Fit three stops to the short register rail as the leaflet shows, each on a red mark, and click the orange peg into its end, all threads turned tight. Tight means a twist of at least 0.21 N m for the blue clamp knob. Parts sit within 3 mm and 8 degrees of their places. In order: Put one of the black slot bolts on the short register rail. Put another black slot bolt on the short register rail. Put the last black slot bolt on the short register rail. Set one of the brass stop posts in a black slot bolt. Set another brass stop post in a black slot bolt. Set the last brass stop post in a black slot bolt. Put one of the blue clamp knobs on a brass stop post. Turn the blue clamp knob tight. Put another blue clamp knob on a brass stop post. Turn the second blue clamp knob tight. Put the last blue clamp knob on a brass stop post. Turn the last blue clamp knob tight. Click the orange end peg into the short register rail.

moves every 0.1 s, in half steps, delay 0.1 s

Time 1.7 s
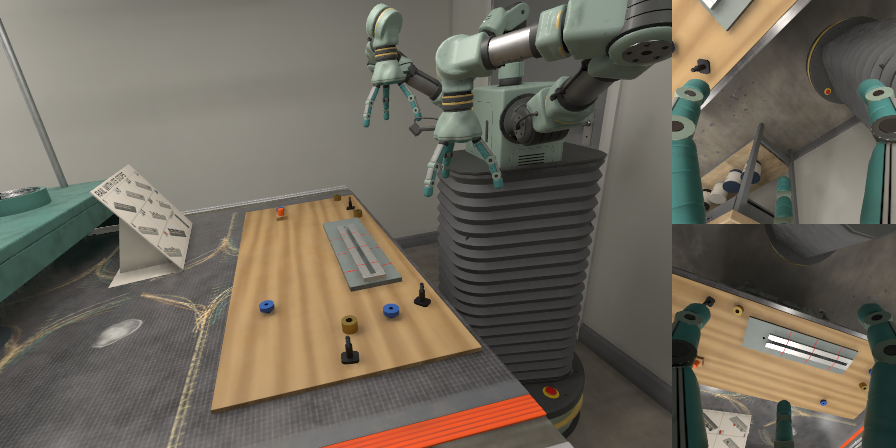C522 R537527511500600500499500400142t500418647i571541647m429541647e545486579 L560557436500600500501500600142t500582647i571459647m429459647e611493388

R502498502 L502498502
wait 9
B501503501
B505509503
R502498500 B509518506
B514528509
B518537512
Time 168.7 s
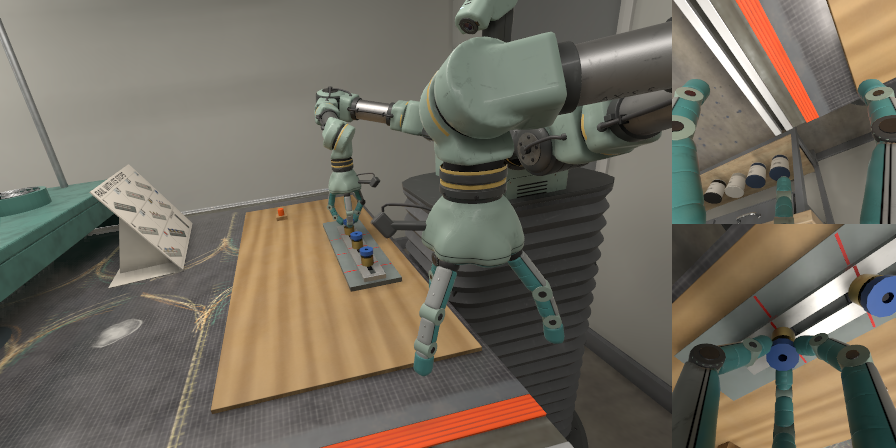C522 R499592488500600500409500459025t500479646i517509646m482511646e496517556 L529567332500600500483500599142t500582647i571459647m429459647e598502320

R502496502500638500500t500512495i485492493m514490493
R502498502500640500500t500513494i483491491m516489491
R502498502500640500500t500515493i481490490m518487490
R502498502500640500500
R502498502500638502500t500514493i482490490m517488490
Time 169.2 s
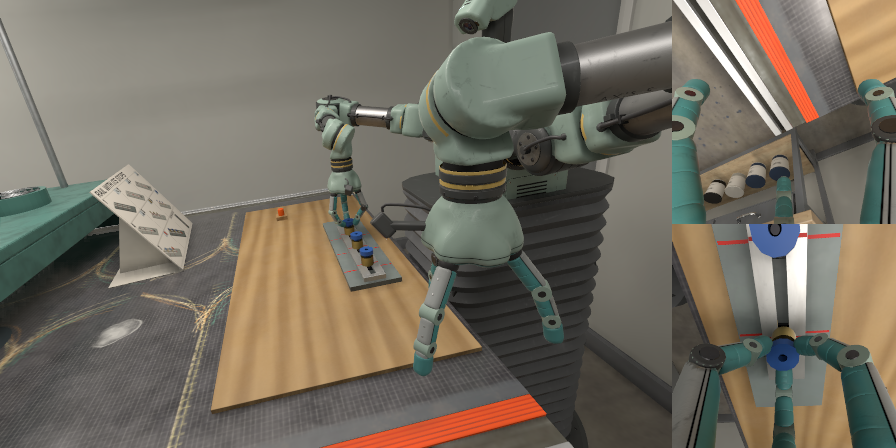C522 R499592488500600500413500549025t500479646i517510646m482511646e496522557 L529567332500600500483500599142t500582647i571459647m429459647e598502320

R504498502500638500500
R504498502500638500500
R504496502500640500500e498524498
R502496502500640500500
R504498500500638500500
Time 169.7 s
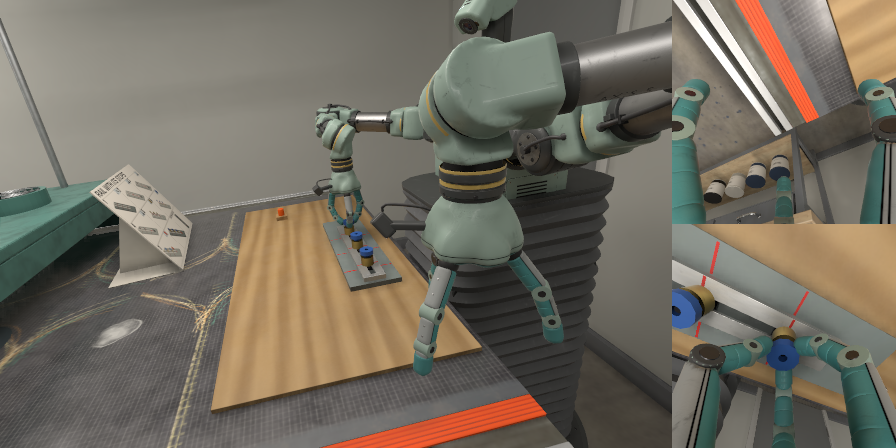C522 R499592488500600500509500600025t500479645i516510645m482510646e495529558 L529567332500600500483500599142t500582647i571459647m429459647e598502320

R502498500500638500500
R502498500500638500500
R502496502500640500500
R502498502500640500500m517487490
R502498502500638500500
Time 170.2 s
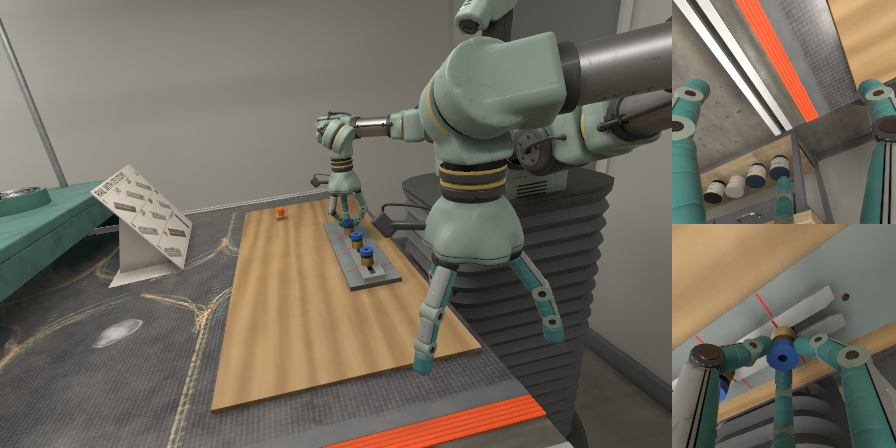C522 R499592488500600500586500552025t500479645i516510645m482510646e495535558 L529567332500600500483500599142t500582647i571459647m429459647e598502320

R502498500500638500500
R502498500500638500500
R500498502500640502500
R500498502500640500500
R502498502500640500500
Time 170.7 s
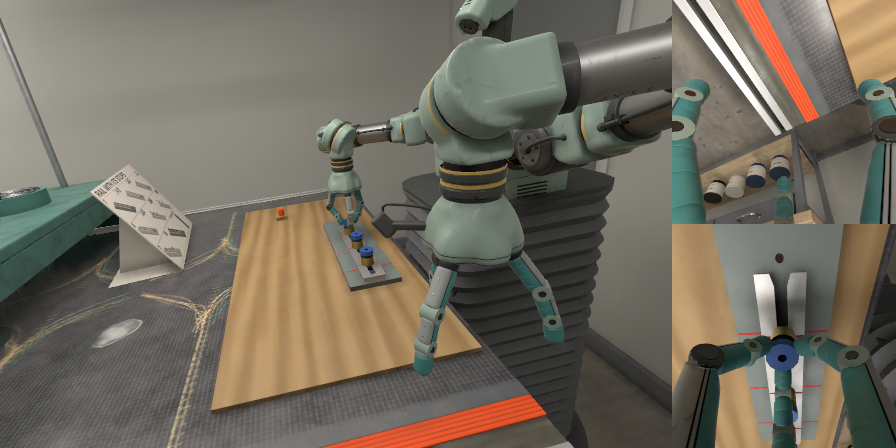C522 R499592488500600500588500452025t500479645i516510645m481510646e495544557 L529567332500600500483500599142t500582647i571459647m429459647e598502321

R502498502500638500500
R502498502500630500500t500509496i490493494m511492494
R502498502500608500500t500502499i498499499m502499499
R502498502500578500500t500499500i501501500m499501500
R500498502500542500500t500498500i502502500m498501500
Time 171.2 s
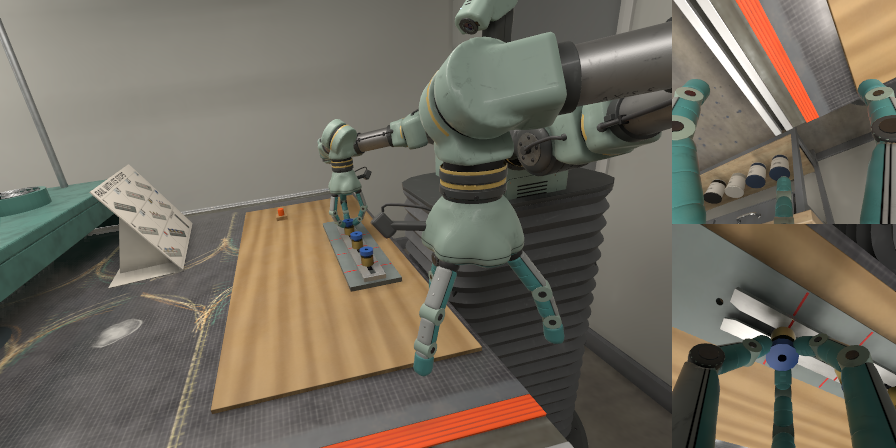C522 R499592488500600500508500400026t500478646i517510645m481510646e495552555 L529567332500600500483500599142t500582647i571459647m429459647e598502321

Rt500497500i502502500m497501500
Rt500497500i502502500m497501500
Ri502501500
Ri504502500m498501500
R502498504500482502500t500498500m498502500
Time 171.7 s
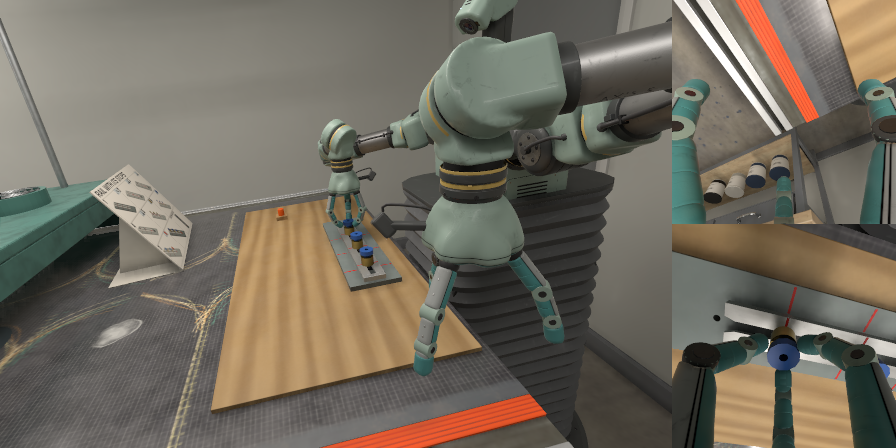C522 R499592488500600500490500401034t500474646i520512646m477512646e495553555 L529567332500600500483500599142t500582647i571459647m429459647e598502321

R502498504500440502500t500498501i503502501
R502496504500398500500i502501501
R502496502500372500500
R502498502500364500500i501500500
R502498502500362500500
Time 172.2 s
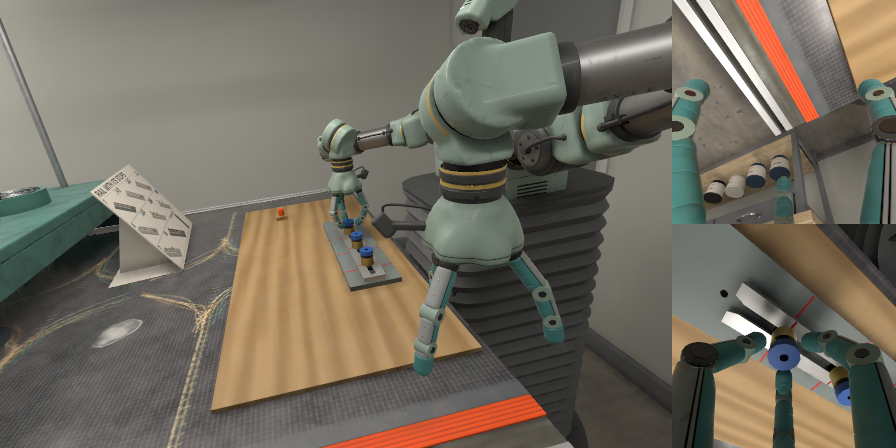C522 R499592488500600500538500407040t500472647i524514647m475514646e495549556 L529567332500600500483500599142t500582647i571459647m429459647e598502321

R502498502500362500500
R502498502500362500500
R500498502500362500500
R500498502500362500500
R502496502500362500500
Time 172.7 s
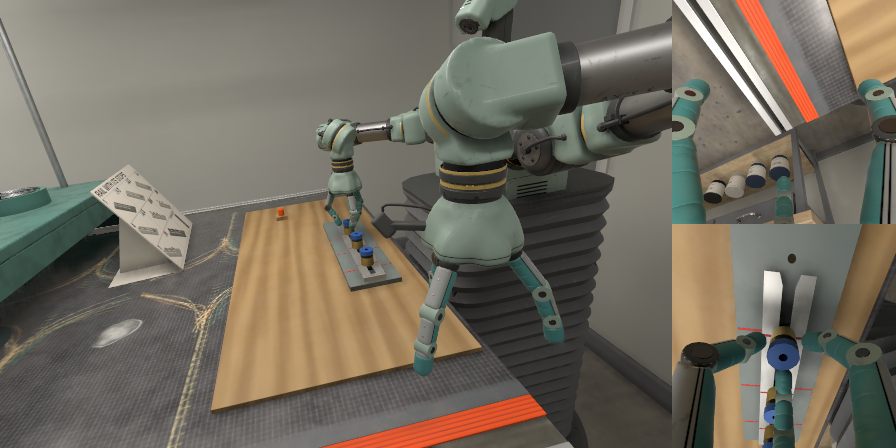C522 R499592488500600500599500486040t500472647i524514646m475514646e495540557 L529567332500600500483500599142t500582647i571459647m429459647e598502321

R502498502500362500500
R502498502500362500500
R502498504500362500500
R502496504500360498500
R502498502500360498500
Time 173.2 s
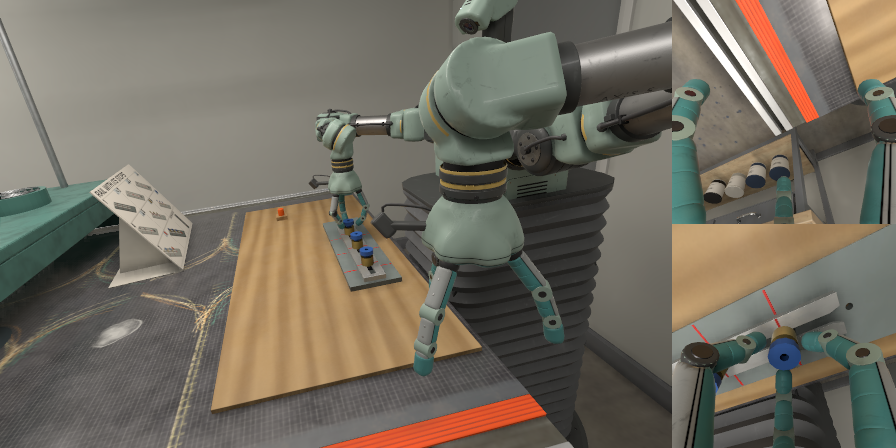C522 R499592488500600501563500578040t500472647i524514646m475514646e495532558 L529567332500600500483500599142t500582647i571459647m429459647e598502321

R500498502498362500500
R500498502498362500500
R500498502498362500500
R502498502500362500500
R502498502500362500500
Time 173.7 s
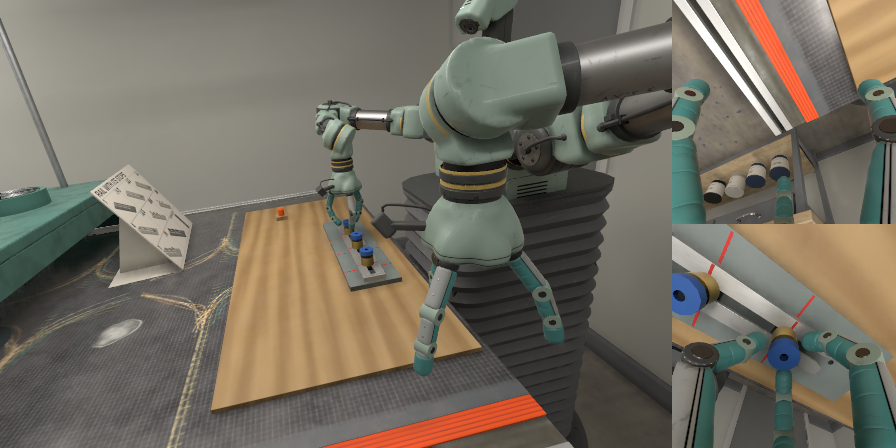C522 R499592488500600500455500589040t500472647i524514646m475514646e496524557 L529567332500600500483500599142t500582647i571459647m429459647e598502321

R502496502500360500500
R502498502500360500500
R502498502500360500500
R502498502500362500500t500505500i496498500m504498500
R502498504500362500500
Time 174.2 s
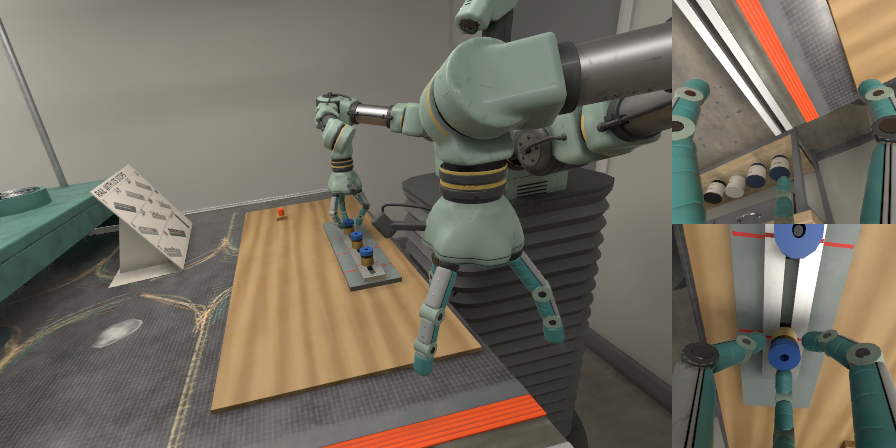C522 R499592488500600500401500516040t500472647i524514646m475514646e496519556 L529567332500600500483500599142t500582647i571459647m429459647e598502321

R500498502500380500500t500505500i496498500
R502498502500422500500t500504500i496498500m504498500
R500498502500464500500t500501500i499499500m501500500
Rt500508497i490494496m509495496
Rt500513494i484491492m516491492
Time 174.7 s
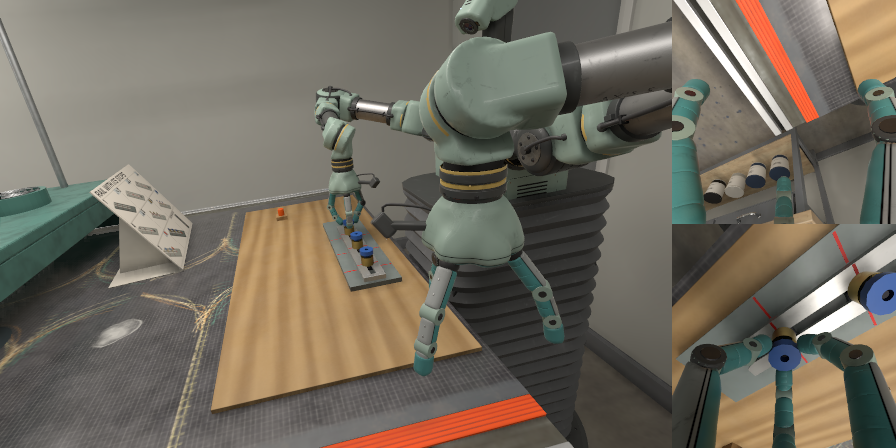C522 R499592488500600500418500443029t500478647i520511647m480512646e496514555 L529567332500600500483500599142t500582647i571459647m429459647e598502321

Rt500510496i488493495m512493495
Rt500510496i488493494m512493495
R502496502500518500500t500509496m511494495
R502498502500560500500i489494494
R502498502500602500500
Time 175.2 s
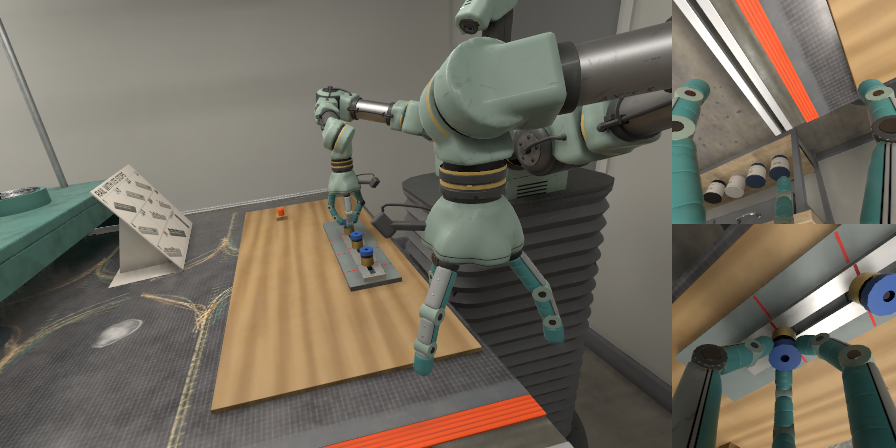C522 R499592488500600500416500445025t500480646i518510646m482510646e496515555 L529567332500600500483500599142t500582647i571459647m429459647e598502321

R502498502500628500500
R502498504500636500500
R502498504500638500500t500510496i486493494m512492494
R502498502500638502500t500512495i484492492m514491493
R502498502500638502500
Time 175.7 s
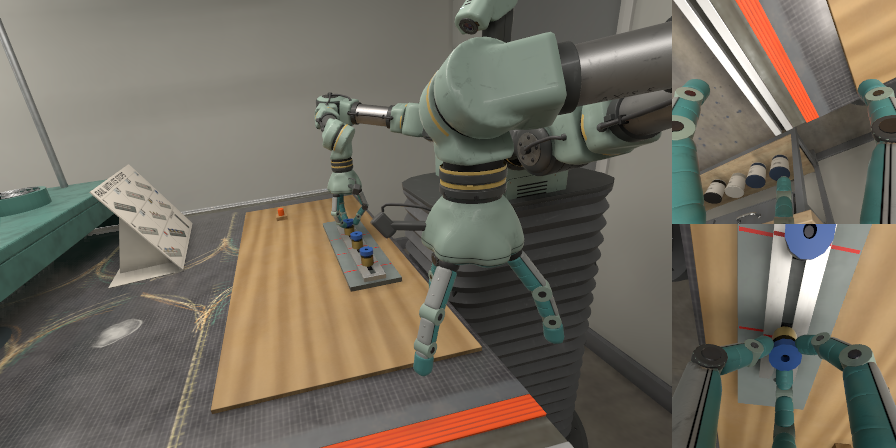C522 R499592488500600500404500529025t500480646i518510646m482511646e496520557 L529567332500600500483500599142t500582647i571459647m429459647e598502321

R502498502500640502500
R500498504500640500500t500511495i485492492
R500498504500640500500
R502498504500638500500i485492493m513492493
R502498502500638500500
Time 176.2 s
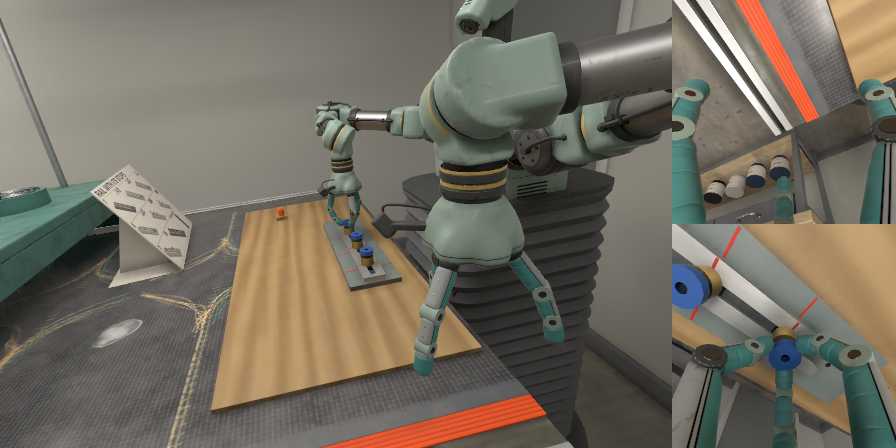C522 R499592488500600500477500597025t500480646i518510646m482510646e495527558 L529567332500600500483500599142t500582647i571459647m429459647e598502321

R502498504500638500500
R502498504500640500500
R502498504500640502500
R502498502500640502500
R502498502500638500500
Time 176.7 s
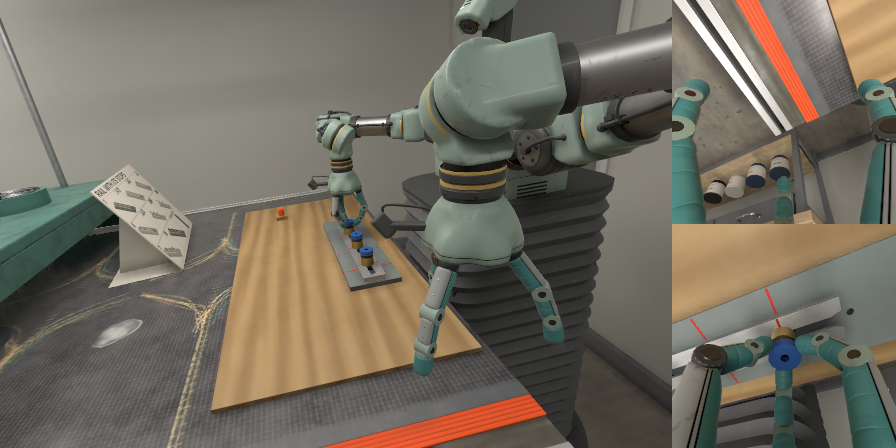C522 R499593488500600500573500569025t500480646i518510646m482510645e495535558 L529567332500600500483500599142t500582647i571459647m429459647e598502320

R502498502500638500500t500511495i486493493m512493494
R502498504500638500500
R502498502500638500500
R502498502500638500500
R502498502500640500500
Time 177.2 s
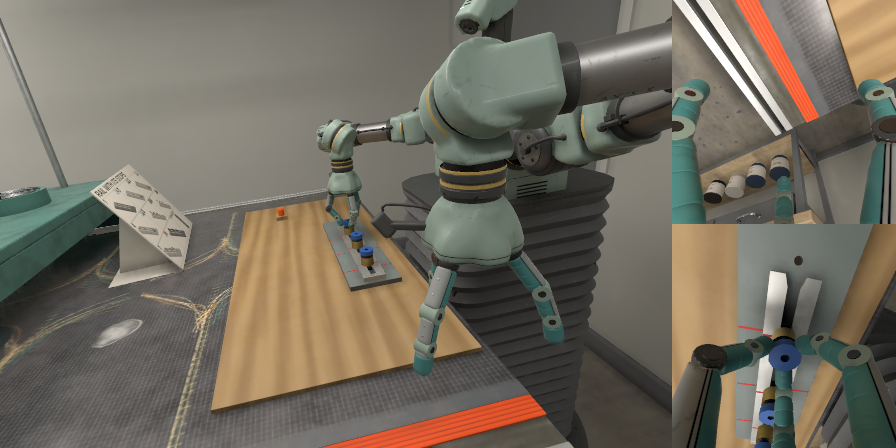C522 R499593488500600500593500462025t500480646i518510646m482510645e495544557 L529567332500600500483500599142t500582647i571459647m429459647e598502321

R502498504500640500500
R502498504500640500500
R502498502500638500500
R502498502500630500500t500506497i491496496m508496496
R502498502500608500500t500501500i498499500m501499500
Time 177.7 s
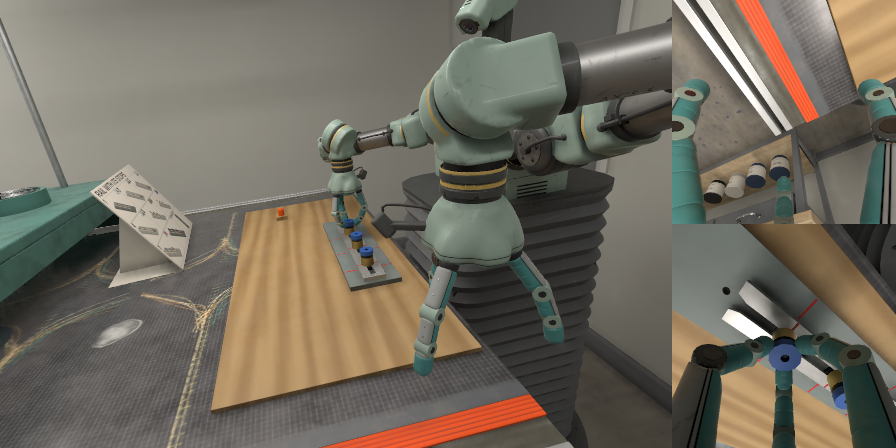C522 R499593488500600500524500403025t500480646i518510646m482510645e495551556 L529567332500600500483500599142t500582647i571459647m429459647e598502321

R502498502500578500500t500499500i501501500m499500500
R502498502500542500500t500498500i502501500m498501500
Rt500497500i503502500m497501500
Rt500495500i504503500m496502500
Rt500495500m496502500
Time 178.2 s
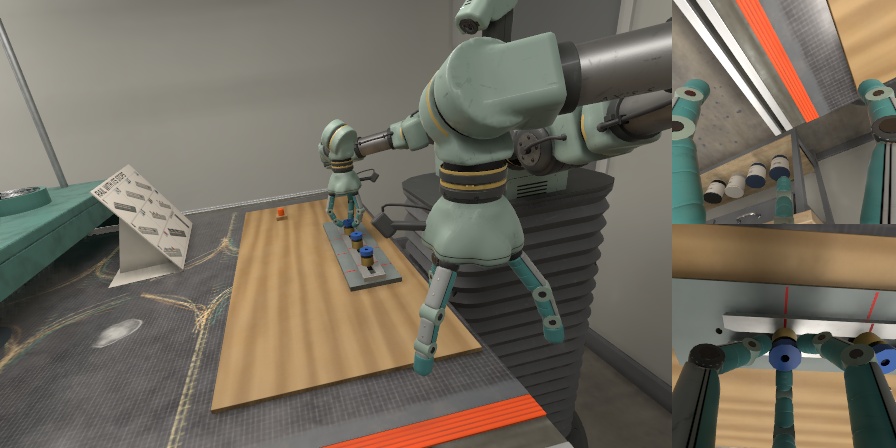C522 R499593488500600500470500405031t500477646i521511646m480512646e496556555 L529567332500600500483500599142t500582647i571459647m429459647e598502321

Rt500496500i503502500
R500498502500482500500
R500496502500440500500
R500496502500398500500m499500501
R502498504500372500500
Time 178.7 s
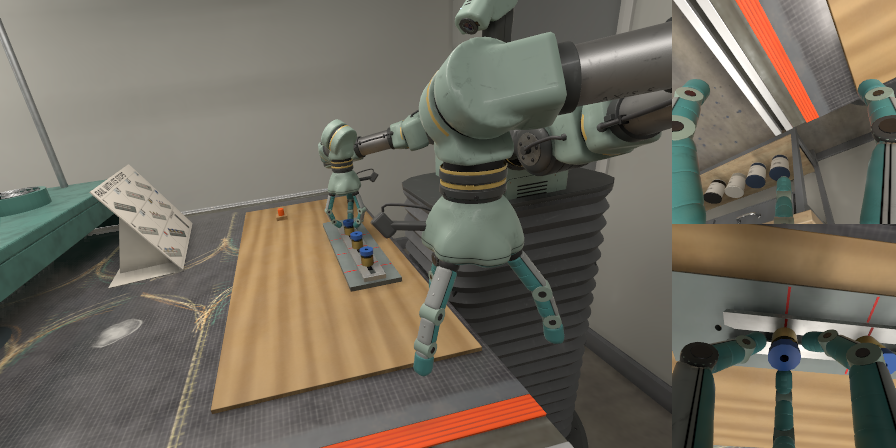C522 R499593488500600500482500402040t500472646i524514646m476514646e496555555 L529567332500600500483500599142t500582647i571459647m429459647e598502321

R502498504500364500500
R502498502498362500500
R502496502498362500500
R502498502500362500500
R500498502500362500500
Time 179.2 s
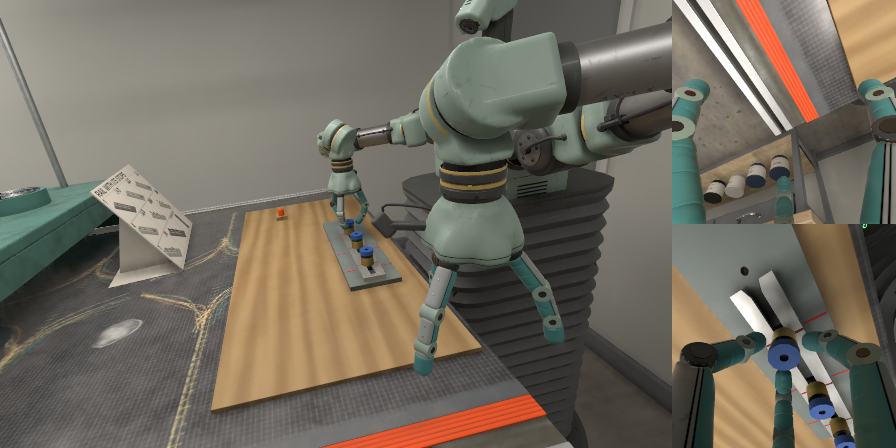C522 R499592488500600500579500439041t500472646i525514646m475514647e495544557 L529567332500600500483500599142t500582647i571459647m429459647e598502321

R500498502500362500500
R500496502500362500500
R502496502500362500500
R502498502500362500500
R502498502500362500500
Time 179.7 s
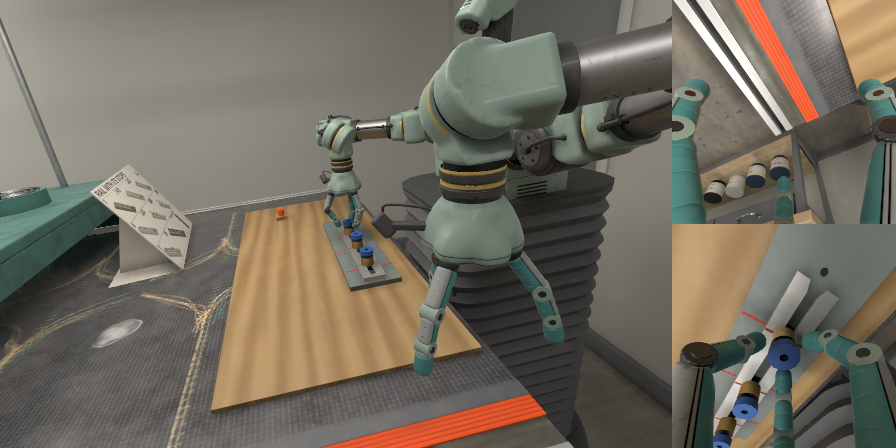C522 R499592488500600500596500528041t500472646i525514646m475514647e495537558 L529567332500600500483500599142t500582647i571459647m429459647e598502321

R502498502498362500500
R502498502498360500500
R502498504500360500500
R502498504500362500500
R500496502500362500500
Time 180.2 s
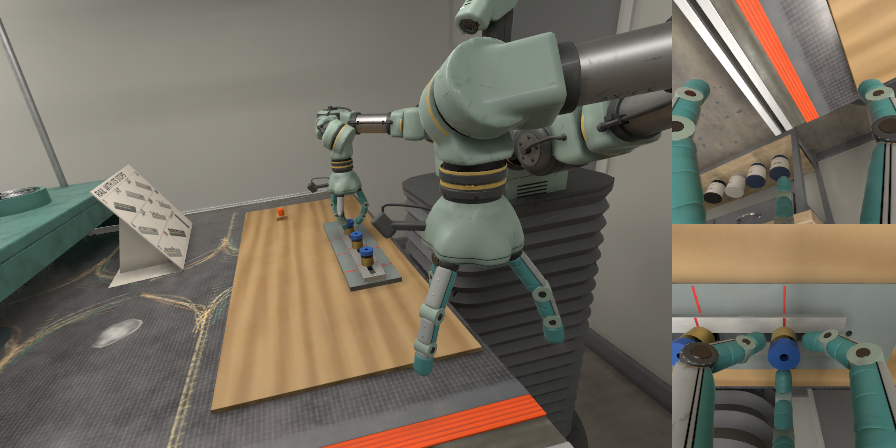C522 R499592488500600500524500597041t500472646i525514646m475514647e495529558 L529567332500600500483500599142t500582647i571459647m429459647e598502321

R500496502500362500500
R500498502500362500500
R502498502500362500500
R502498502500360500500
R502498502500360500500
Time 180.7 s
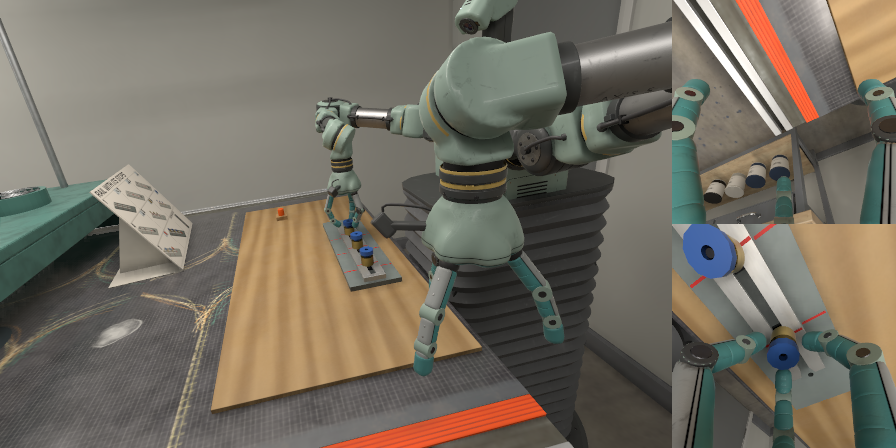C522 R499592488500600500429500570041t500472646i525514646m475514647e496523557 L529567332500600500483500599142t500582647i571459647m429459647e598502321

R502498502500362500500
R502498502500362500500
R502496502500362500500t500504500i496498500m505498500
R500496502500360500500
R500498502500378500500t500504500i496498500m505498500
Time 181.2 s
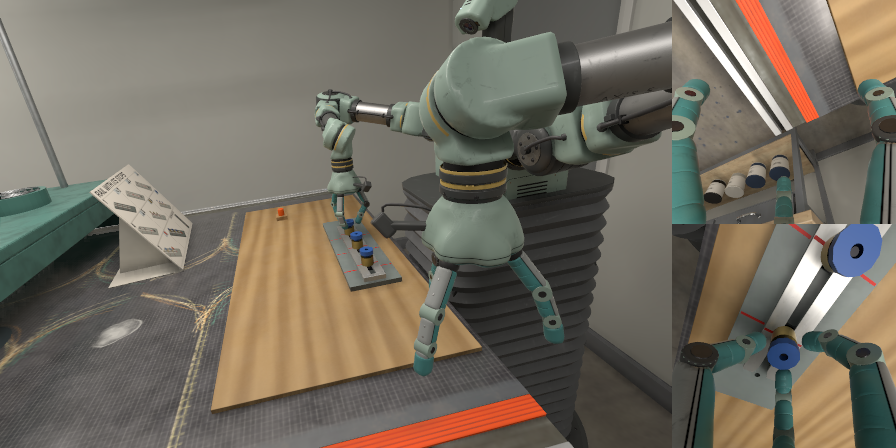C522 R499592488500600500403500474040t500473646i524514646m476514647e496517556 L529567332500600500483500599142t500582647i571459647m429459647e598502321

R500498502500422500500t500504500i496498500m504498500
R502498502500464500500t500502499i498499499m503498498
Rt500509497i488493495m513492494
R502498502t500515493i481489490m520488489
Rt500514494i483490491m517490491
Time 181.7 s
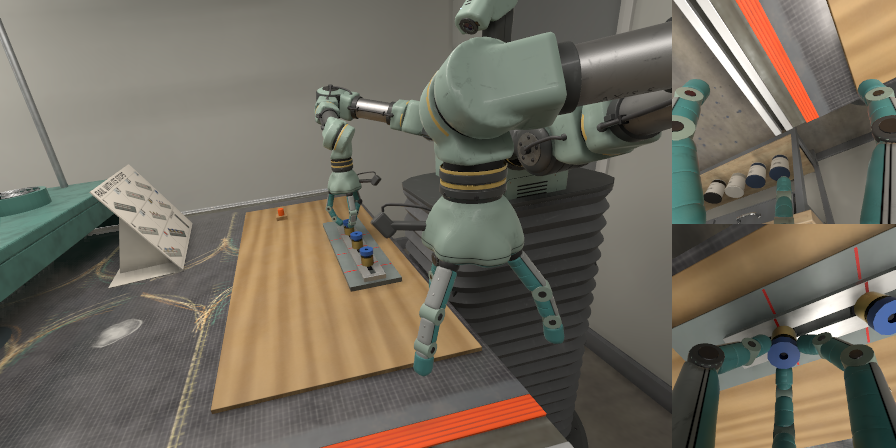C522 R499592488500600500432500427027t500478646i519511646m482511646e497513555 L529567332500600500483500599142t500582647i571459647m429459647e598502321

Ri485491492
R502496502500522500500m514491493
R502498502500564500500t500512495i486492493
R502498502500606500500i487492493
R502498502500630500500m513491493
